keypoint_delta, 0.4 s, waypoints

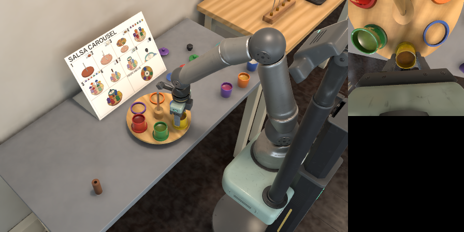R 30 1117 894, 0 100 0, 37 0 93, 53. Base. Camera 1203, 0 78 63, 100 0 0

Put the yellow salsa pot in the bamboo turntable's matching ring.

R500501500494500486506500514 B500500500
